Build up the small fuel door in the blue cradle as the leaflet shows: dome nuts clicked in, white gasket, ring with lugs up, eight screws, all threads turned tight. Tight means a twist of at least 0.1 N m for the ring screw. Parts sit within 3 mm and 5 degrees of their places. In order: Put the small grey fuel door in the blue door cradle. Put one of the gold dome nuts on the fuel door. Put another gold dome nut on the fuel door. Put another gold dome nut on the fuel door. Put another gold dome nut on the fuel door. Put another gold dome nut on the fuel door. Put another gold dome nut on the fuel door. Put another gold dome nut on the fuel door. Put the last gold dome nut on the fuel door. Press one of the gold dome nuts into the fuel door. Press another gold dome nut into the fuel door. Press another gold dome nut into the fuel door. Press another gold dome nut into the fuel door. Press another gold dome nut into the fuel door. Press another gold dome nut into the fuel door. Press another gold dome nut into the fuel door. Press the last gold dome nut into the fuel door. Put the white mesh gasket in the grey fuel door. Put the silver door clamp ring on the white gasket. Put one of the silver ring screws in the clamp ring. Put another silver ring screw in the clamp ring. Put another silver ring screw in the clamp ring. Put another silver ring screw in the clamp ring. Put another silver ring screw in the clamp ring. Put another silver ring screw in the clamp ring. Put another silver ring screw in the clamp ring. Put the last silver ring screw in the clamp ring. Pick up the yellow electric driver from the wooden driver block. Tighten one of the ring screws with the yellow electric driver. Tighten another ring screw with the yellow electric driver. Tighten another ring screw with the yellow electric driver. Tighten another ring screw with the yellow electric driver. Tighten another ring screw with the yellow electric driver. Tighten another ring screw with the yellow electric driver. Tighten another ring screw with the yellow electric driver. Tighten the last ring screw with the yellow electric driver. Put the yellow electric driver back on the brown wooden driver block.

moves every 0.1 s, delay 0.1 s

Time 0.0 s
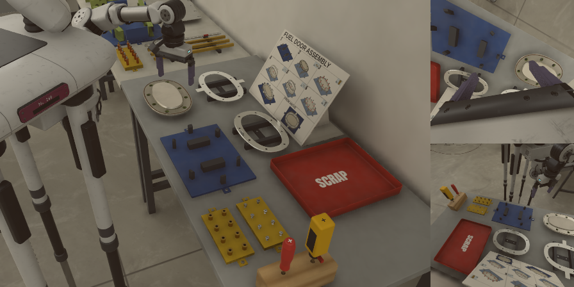C538 R465674557500600500412500547110e387641595

hold
B499500497
B498499488
B496499475
B493498462
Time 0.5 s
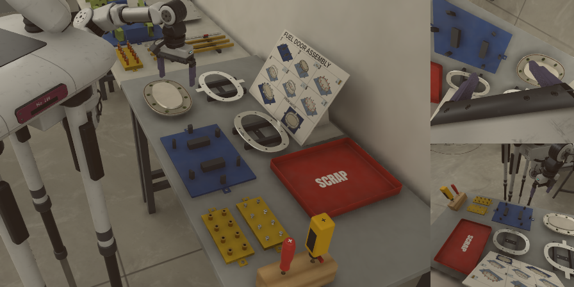C538 R468674553500600500414500551110e392641593

B491497451
B489497442
B488497434
B487497429
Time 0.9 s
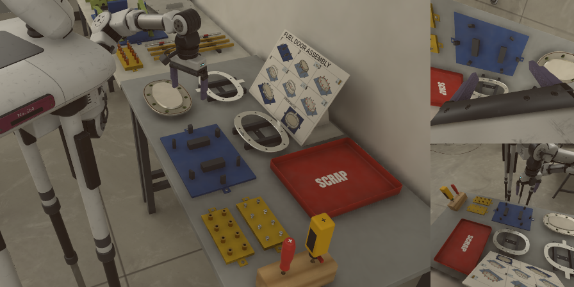C538 R481674530500600500423500564110e412641583

B486496426
B486496425
B487497427
B487497430
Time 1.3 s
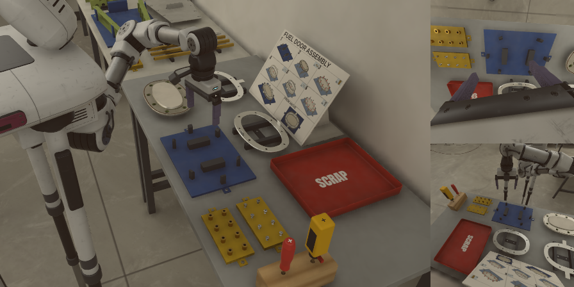C538 R491674497500600500439500580110e436641563

B488497436
B490497444
B492498454
B494498464
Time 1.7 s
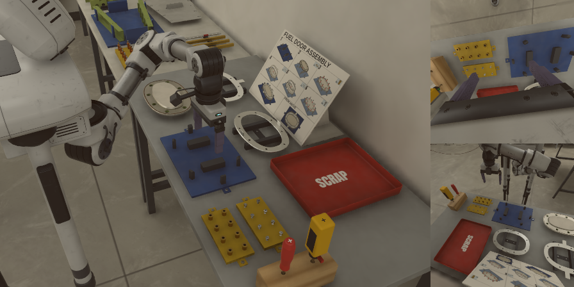C538 R494674470500600500454500589110e451641545

B496499476
B498499489
hold
hold
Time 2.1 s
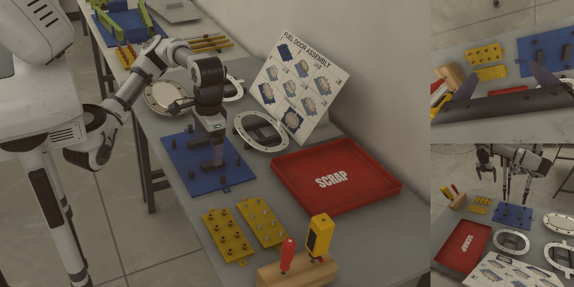C538 R494674463500600500458500591110e455641540

hold
hold
R497502510500497500500
R494505521500493500500
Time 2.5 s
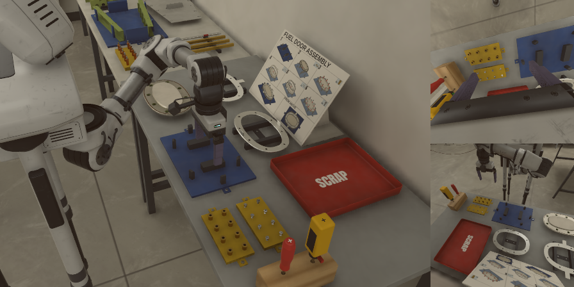C538 R494674465500600500456500590110e454642541

R489508535500489500500
R486510545500486500500
R485511550500485500500
R485511551500484500500e443507521
